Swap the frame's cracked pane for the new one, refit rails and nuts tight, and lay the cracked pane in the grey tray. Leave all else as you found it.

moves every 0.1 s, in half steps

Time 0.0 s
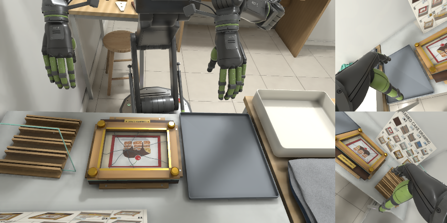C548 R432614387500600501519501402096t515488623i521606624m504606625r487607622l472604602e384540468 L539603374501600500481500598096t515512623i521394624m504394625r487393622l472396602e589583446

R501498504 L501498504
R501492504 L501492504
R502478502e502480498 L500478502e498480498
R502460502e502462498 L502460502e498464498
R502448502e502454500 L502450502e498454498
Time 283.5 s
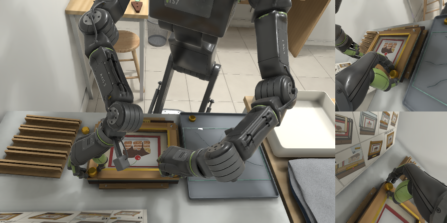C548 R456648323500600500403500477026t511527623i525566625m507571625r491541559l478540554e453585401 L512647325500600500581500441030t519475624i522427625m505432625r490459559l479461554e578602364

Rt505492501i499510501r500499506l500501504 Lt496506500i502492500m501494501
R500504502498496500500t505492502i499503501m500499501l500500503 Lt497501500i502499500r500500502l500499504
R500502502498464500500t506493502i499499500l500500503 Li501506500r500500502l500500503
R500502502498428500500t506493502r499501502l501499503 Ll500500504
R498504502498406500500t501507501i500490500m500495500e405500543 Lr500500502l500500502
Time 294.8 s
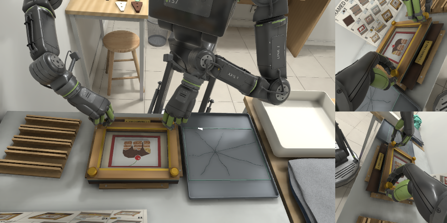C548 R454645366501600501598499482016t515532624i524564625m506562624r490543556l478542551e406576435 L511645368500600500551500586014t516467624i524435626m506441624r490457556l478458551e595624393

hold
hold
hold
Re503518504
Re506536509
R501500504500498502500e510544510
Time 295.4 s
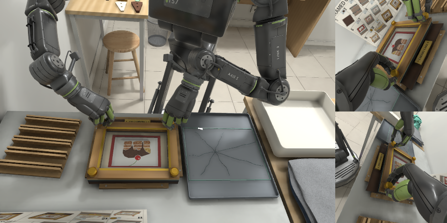C548 R454645366501600501598499482016t515532624i524564625m506562624r490543556l478542551e406580437 L511645368500600500552500586014t516467624i524435626m506441624r490457556l478458551e595625393

Re512544510 Lt501488496
Re514546509
Re516544509
Re520544506
Re522544506
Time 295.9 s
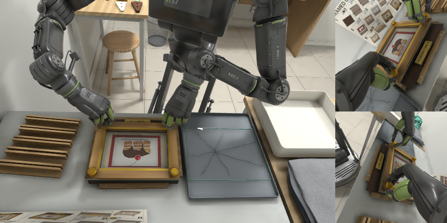C548 R454645366500600500598500483016t515532624i524564625m506562624r490543556l478542551e411592439 L511645368500600500552500586014t516467624i524435626m506441624r490457556l478458551e595625393

Re525544505
R500498502e527542503
Re521530502
hold
hold
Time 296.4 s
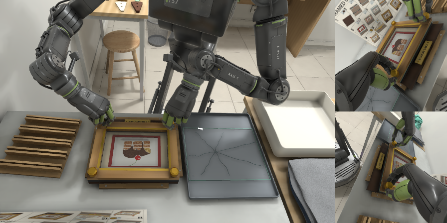C548 R454645366500600500598500482016t515532624i524564625m506562624r490543556l478542551e416601440 L511645368500600500552500586014t516467624i524435626m506441624r490457556l478458551e595625393

hold
R502498502 L504500501
R502500502 L506500501
R502500502498500500500 L506500501
R502500502t501515495 L506500501500498502500
R500502502 L504500501
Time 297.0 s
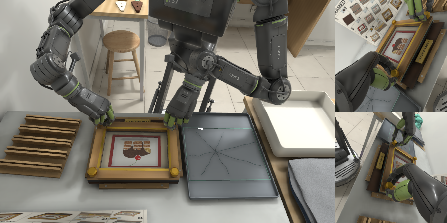C548 R454645366500600500598500482016t515532624i524564625m506562624r490543556l478542551e416601440 L512645368500600500551500586014t516467624i524435626m506441624r490457556l478458551e597624393

R500504502 L502502500500500500500
R500506502 L500506500
R500506502 L500506502
R502504502 L502504502
R502502502500508500500 L502502502500506500500
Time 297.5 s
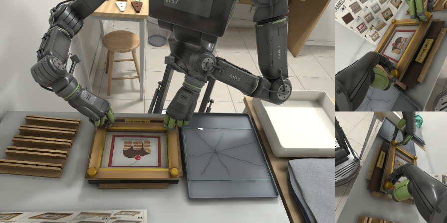C548 R454647366500600500598500482016t515532624i523564625m506563625r490543556l478542551e416602440 L512647367500600500551500586014t515467624i524435626m506441624r490457556l478458551e597624394

R502502502500540502500 L500504502500540500500e536470475
R501502504500574502500 L500504500500576500500t501487496m500499500
R501502504500592500500 L500502500500592500500
R501504504500594500500 L500502500500594500500
R503504504500596500500 L500504500500594500500
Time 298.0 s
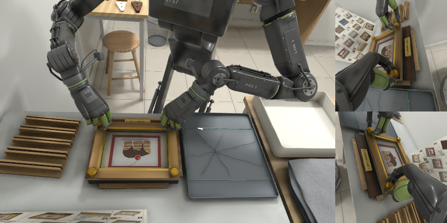C548 R454647366500600500568500427016t513532624i523564625m506562624r490543556l478542551e413605453 L512647367500600500592500538014t515467624i523435626m506440623r490457556l478458551e609611383

R503504506500596500500e521538535 L500504500500594500500
R503504506500596500500t505515495i499492498 L500502498502594500500e481464455
R505506503500596502500 L500502498502594500500
R505506503500596502500 L500504500500596500500
R505504503500588500500 L500504500498590500500
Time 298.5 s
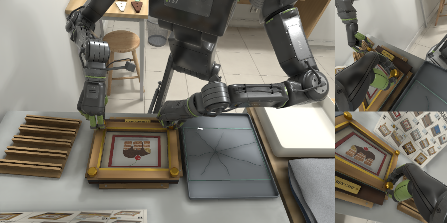C548 R454647366500600499486499401016t514532624i524564625m506563624r490543556l478542551e423617457 L511647366500600500588500453014t515467624i523435626m506440624r490457556l478458551e603602371

R505504503500556500500 L500502500500556500500
L502502500500520500500
R505504503502504502500
hold
hold
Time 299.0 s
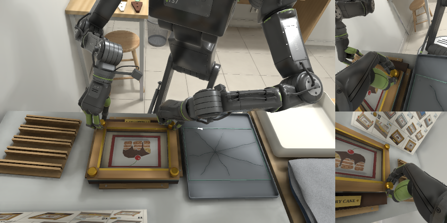C548 R455647366499600499462499408016t514533624i524564625m506563625r490543556l478542551e429621455 L510647366499600500574501432014t515467624i523435626m506440624r490457556l478458551e598602368

R502500502502498500500t504511497i499493498m500495498 L505500505t501491497i499510497
R502496500502488500500t501504499i500498499m500498499 L505498507500490498500t500497499i500503499
R502496500502450500500t500499500i500501500m500501500 L505498507500450498500t501501500i500499500m500499500
R502496500500410498500t500498500i500504500m500504500 L506496509500410498500t501503500i499496500m500497500e559518541
R502496502500396498500t500496499i500506500m500506500 L504496509500396500500t502505500i499495500m500495500e546552568
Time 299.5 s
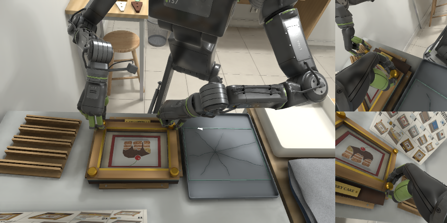C548 R455647366500600501498501400021t514529624i524565625m506565625r490543556l478542551e421615457 L511646367501600500593499463019t513470624i524433626m506437624r490457556l478458551e605603372

R498496502500396498500i500504500m500504500 L503498506500396502500t502506500i500495500m500493500r500501504l501502504e519578588
R498496498500398498500t500498500m500502500 L502498502500398502500i500498500m500493501l500501503
R498496498498402498500t500498500r500499502l500499501 L500500500500398500500m500496501r500502507l501502506e483562569
R498498498500402498500t501503501i499496501m500497501r501498510l501497509 L498500500500398500500t500496501i500506500m500503501r500501507l501501506
R500500500500396498500t501503501 L500498502500394500500t500496501m500509501
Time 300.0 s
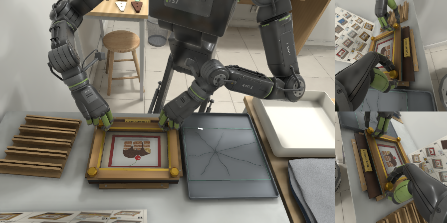C548 R454647366499600500580501440026t514527624i524568625m506568625r490541559l478540554e412603450 L511647368500600501584500554029t515475624i523431626m506431625r490460563l479461557e604621393

R502498502500400498500i500495500m500496501r500499507 L500496502500400498500t500496500i500506500m500505500
R502496502500440498500i500495499m500495500 L500496502500440498500t500495500i500506500m500505500
R502496502500492500500t500502499i500498499m500499499 L500498502498492500500t500496499i500502499m500501499
R502500502500552502500t501508498i499496499m500498498r500500498l500500498 L502500502498550500500t500490497i500504498m500505498r500500498l500500498
R503500504500594502500t501510498i499496499m500498499r500500497l501500497e484526573 L502500502498592500500t501484495i499506498m500507497r500500497
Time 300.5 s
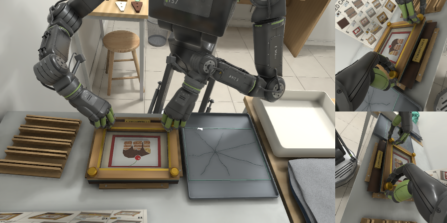C548 R454647366499600500597501474020t515528624i524563625m506563625r490540566l479539560e414602444 L511647368500600501558500581019t515471625i524437625m506437625r490459566l479461559e598627398

R505498503498606500500t502508498r500500497e513558577 L502498500498606500500t501483495i499507498m500507497l501500497
R505498503498606500500t503509498i499495499m500497499r500500497l501501497e541574565 L502496500500608502500i499508498m500508497r500500497
R502498502500610500500t504511497i499494498r500500497e550566545 L502496500500610502500r500500497l501499498e517438433
R502498502500612500500t505513496i499493498m500496498r500500497l500500498 L502496498500610502500l501500498
R502496502498614502500t505515496i499492498m500495498r500500497l500500498 L502496500500612502500r500500497l500500498
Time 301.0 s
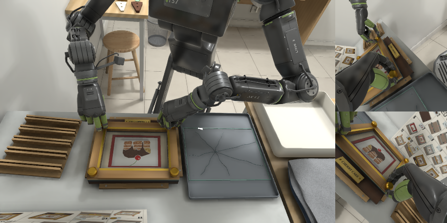C548 R454647366500600501520501402017t513531624i523563625m506562624r490540561l479540555e423617458 L511647367501600500599499484017t516469624i524437625m506437625r490459561l479460555e606610380

R504496501498616502500t504513496i499493498 L500496500500614502500t500486496m500507497l500500498e437480447
R504494501498582502500t501506499i500496499m500498499r500501500 L500496500500582502500t500494498i499504499m500503499r500500499l500499500
Rt499499500i500500499m500501500r500500502l500500501 Lt500501500i500499500m500499500r500500502l500500501
R502496502500470500500t500497500i500503500m500503500 L500496502500470500500t500503500i500498500m500498500r500500502
R502496502500416500500t501496500i499505500m500504500 L502496502500416498500t500504500i500496500m500496500
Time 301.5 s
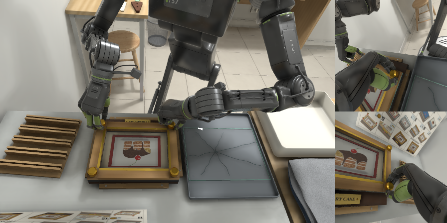C548 R455647366500600500474500404020t512529624i524564625m506564624r490540561l479540555e432624457 L511647367500600500581500442020t517471624i524435626m506436625r490460561l478460555e599608373

R500496502500392500500t501496500m500504500 L503496504500392500500t499506500i500495500m500494500r500500502l501500502e556524554
R500496502500386498500e436446496 L501498504500386502500t499504500i500495499m500495499e532548571
R498498500500390498500t501498500i500502500r500500502l500500502 L501498504502390500500i500498500m500497500r500500503l500500503
R498498500500392498500m500501500 L498498502500392500500t499501500m500499500e479562571
R498498498500390498500t501505500i501496500m500497501r500500505l500500504 L498500502500390500500t499495500i499510500m500510500r500500503l500501503
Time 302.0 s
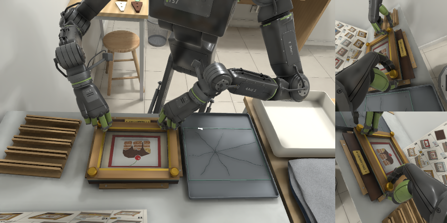C548 R455647366499600501569501427029t514525624i523569625m506568624r490540563l478540556e417610453 L511647368500600500592500539031t516476624i524429625m506429625r490460564l478460558e605619391

R500498500499386496500t501504500i501496500 L500500502500386500500i499505500m500505500
R502498502499406496500t501504500i500496500m500496500 L500498502500406498500i500506500m500505500
R502496500498454498500t500499500i500495500m500495500 L501498504500452498500t500496500i500500499m500503500
R502498502498512500500t500501500i500499500m500499500 L501500504500510498500t501498499i500502499m500502499
R503500504500570502500t501507498i500498499m500498499r500501498l501500499 L500500502498570498500t501491498i499504499m500504499r500500498l501499498
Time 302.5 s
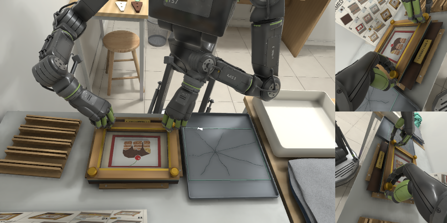C548 R455647366500600499597500476020t515527624i524563625m506563625r490540566l478540559e418605442 L511647368500600501556500583020t515471624i524436625m506437625r490460566l478461560e594629402

R500500502502604502500t501513497i499496498m500496498r500500497l501500497e492532575 L502500502498606500500t501486495i499508498m500506497r500500497
R502498502500612500500t502515496i499494498m500494497e516550572 L502498502500614500500t501484495i499508498m500506497r500500497l501500497
R502496502498614500500t502515496r500500497l500500497e534556557 L502498502502614500500i499510497m499507497r500500497l501500497
R502496502498614502500t503516495i499494498m500492497r500500497 L500498500502612502500r500500497
R502496502498612502500i499493498r500500497l500500498e562554514 L502498500500612502500r500500497l500500498e476462440
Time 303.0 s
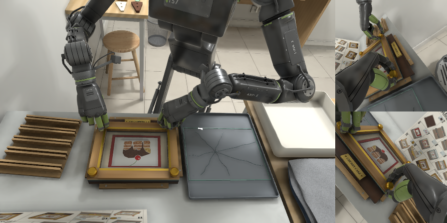C548 R454647366500600501540501408017t514531624i524562625m506563625r491540562l479540556e422617458 L511647367501600500600499506016t515468623i524436625m506438624r490460562l479461556e606612382

R502496502498616500500t503515496m499492497r500500497l501501498 L502496500500616502500m500506498r500500497l500500498
R502494500498604500500t502510498i499495499m499495498r500500499l500500499 L500496502500604502500t500491498i499506499m500504499r500500499
R502494500498558502500t500502500i500499500m500499500r500500501l500500501 L502496502500558502500t500498500i500502500m500501500r500500501l500500501
R502494502500502502500t500499500i500502500m501502500 L502496502500502500500t500502500i500499500m500499500
R502496502500442502500t500497500i500504500m501504500 L503496504502442498500t500504499i500497499m500497499
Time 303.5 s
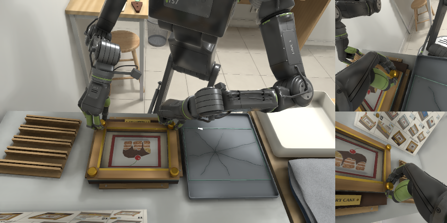C548 R455647366500600500468500405020t513529624i524563625m507564625r491540561l479540555e436626456 L511647367500600500577500437018t515469624i524435626m506437625r490460561l479461555e598608373

R500496502500402500500t500497500i500504500m500504500 L503498504502402498500t500505499i500496499m500496499
R498496502500388498500 L503498504500388500500t500503500e550526555
R498498500500388498500t501498500m500502500r500500501l500500501 L501498504500388502500
R498498500500388498500t501498500i500502500r500500502l500500502 L498498502500388502500m500499500r500500501
R498498500500388498500t501505500i500496500m500495500r499500505l500499504 L498500502500388500500t500497501i499503501m501503501r500500505l500500504e465566570
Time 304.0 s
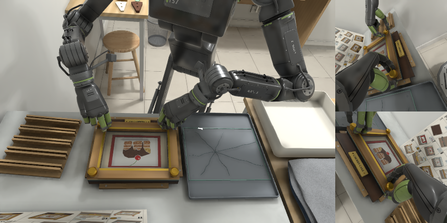C548 R455647366499600501562501422027t514526624i524568625m507569625r491540562l479540556e418612455 L511647368500600501595500531027t515474623i524431625m506433624r490460561l479461555e607616387

R500498500500386498500t501505500i500496500m500495500 L498500502500386498500
R502498500499392496500t501505500m500495500 L498498502500390498500i500504500m500504500
R502496500499432496500t500499500i500496500m500496500 L500498502498430500500t500496500i500506500m500504500
R502498500500486498500t500506498i499499499m499498499r500501499 L501498504498486500500t500498500i500502500m500501500
R502500502500548502500t500513497i499496499m499496498r500500497l501501498 L500500502500548498500t501493498i499503499m500502499r500500499l500500499
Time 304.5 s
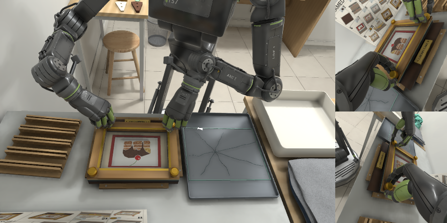C548 R454647366501600500598499482020t516528625i524563625m507563625r490540566l478539559e419606441 L511647368499600500551500586019t514471625i524437626m506437625r490460566l478461559e595629401

R502500502501594504500t501513497i499497499e492532573 L502500502500594498500t502488497i499505498m500505498r500500497l501500497
R505498503500612502500r500500497l501501497e507544578 L502498502500612500500t502485495i499507497m500506497
R505498503498614500500t503514496i499495499m500495498r500500497e529554566 L502498502500614502500t501485495i499508497m500506497r500500497l501499497
R502498502498612500500t503516495i499494498m500494497r500500497l500500498e546558546 L502496500500614502500r500500497
R502498502498612500500r500500497l500500498 L502496500500612502500t500487496l500500498e486454438
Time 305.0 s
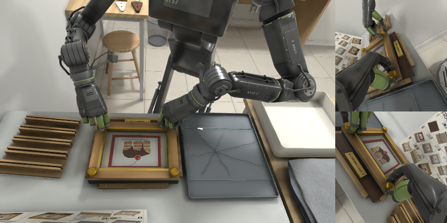C548 R454647366500600500548500412017t514530624i523562625m506563625r490540562l479540556e423618458 L511647367501600500599499515016t516468624i524436625m506438624r490460562l479460556e607612382

R504498501500616500500t504517495i499493498m500492497l500500498 L500496500500614502500m499507497r500500497l500500498
R504496501500614502500r500501497l500501498 L500496500500614502500l500500498
R502494502498580502500 L500494500502580502500r500499497l500499498
R502494502498534502500t503516495r500501498l500501498 L500494502502532502500
R502496502
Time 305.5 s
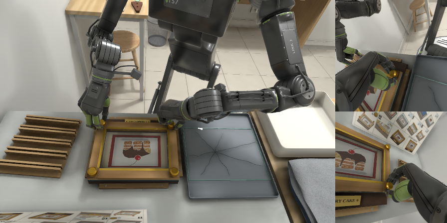C548 R454647366500600500462500408017t515531624i524563625m506563625r490541558l478541552e439627456 L511647367500600501574501433016t515468624i524436625m506438624r491459558l479459552e597607371

Lm500506498r499499499l500499499
Rt503514496i499493498m500493497r500501499l500500499 Lt500489497i499508498m500505498
R502496500500498500500t501506499i500497499m500497499 L502494502t500495499i500503499m500502499
R502496500500494500500t500499500i500501500m500501500r500500501l500500501 L505492503500494500500t500501500i500499500m500499500r501501501l500501501
R502496500500456500500t500498500i500503500m500503500r500499501l500500501 L507492503500458500500t500503500i500497500m500497500
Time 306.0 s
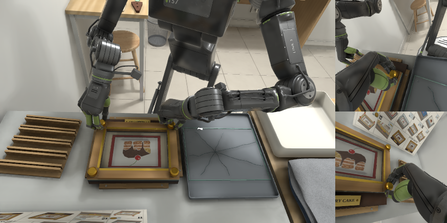C548 R455647366500600500468500405020t514529625i524563625m506564625r490541557l478541552e438627456 L511646367500600501578501437019t515470624i524434625m506436625r490459557l478459552e598607372

R502496502500412500500t500496500i500505500m500505500 L505496503500412498500t500504500i500495500m500496500
R498498502500390500500t500495499i500505500m500505500r500500502l501499502 L503498504500390500500e550532559
R496498503500386498500r500499504l500499503 L501498504500388500500i500499500m500500499e529554576
R496498503500388498500t501498500i500502500l501498505e452450473 L498500502500388500500
R496498501500388498500t501501500m500499500r500500506 L498502502500386500500m501499500r500500502l501501502
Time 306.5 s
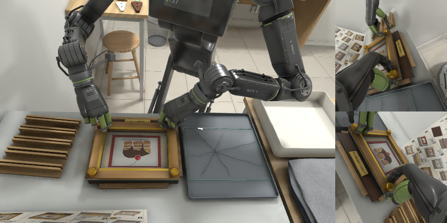C548 R455647366499600500564501423031t515523624i524569625m506569625r490540562l478539556e421615456 L512647368500600501595499532026t515473624i524431625m506433624r491460558l478459553e607616387

R500500500502388498500t500505500i500497500m500496500r500500505l501499504 L498502502500386500500t500496501i500504501r499500508l501502507
R500498500500386498500t500505500m500496500 L500500500498384500500i500504500
R500496502499414496500i500497500m500496500 L500498502498412500500t500496500i500506500
R500496502500464498500t500498500i500497500m500496500 L501498504i500503499m500501500
R502498502500524500500i500497500m500496500 L500500502500524498500t501491497i499505499m500504499r500500499l500499499
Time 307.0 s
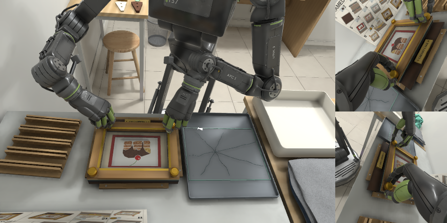C548 R454647366500600500598500480022t515527624i524565625m506563625r490540566l479539559e420607440 L511647368499600500553500585021t514470625i524436625m506432625r490460566l479461559e594629402

R502500502500580502500i500496500 L502500502500580498500t502485495i498507498m500507498r500500497l500500497
R500500502500608502500t500501500i500501500m499500500e495536578 L502498502498608500500t503483495i498508498m499507498l501500497
R500498502500614502500t501506499i499500500m500498499r500500499 L502496502498614502500t502485495i499510497r500500497l501500497
R498498502500614500500t501512498i499497499m500494498r500500497l500500498e523540555 L502496500500614502500i499511497m500504499r500500497e527436429
R500496502498612500500t501516496i499493498m500492497l501500497 L502494500502612500500l500500498
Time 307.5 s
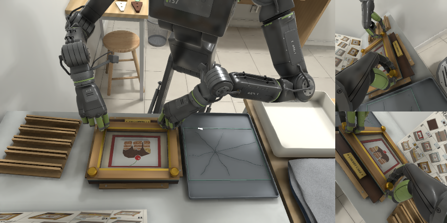C548 R454647366500600501545501411019t515529624i523563625m506562625r490540565l479539559e421615457 L512647367501600500599499512016t515466624i524435626m506436624r490460561l479461555e607614385

R502496502498612502500r500500497 L500494502500612502500r500500497l500500498
R502496502498614502500t502515496i499493498m499491497r500500497l501501497 L500494502500616502500e444476444
R502494502498594502500t501508498i500496499m500495498r500500499l500500499 L500492502500596502500t501493498i499507498m500503499r500500499
R502494502500548502500t500501500i499500500m501500500r500500501l500500501 L501492504500546502500t501499500i500501500m500501500r500500501l500500501
R502496502500490502500t500498500i500502500m500503500r500500502 L503494504500488500500t501502500i500498500m500498500
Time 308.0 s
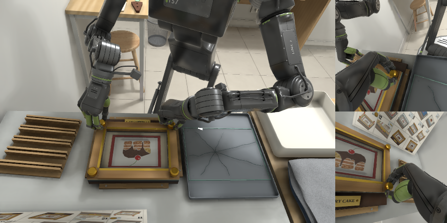C548 R454647366500600500465500406019t514529624i523563625m507563625r490540562l479539556e436626456 L511647367499600500576500435018t514468624i524434626m506435625r490460560l479461554e597608373

R502496502500430500500t500496500i500505500m500504500 L503494506502432498500t500503500i500496500m500496500r500500501
R500496502500396500500m500504500 L503496506502396500500t501504500i500495500m500495500
R498498502500386500500t500498500 L501498504500386500500t500503500
R498498502500388498500i500502500m500504500r500500501l500500501e445450480 L498500502500388500500e520540559
R498498500500388498500t501499500r500500502l500500502 L498500500500388500500t500502500m500501500r500500501l500500501
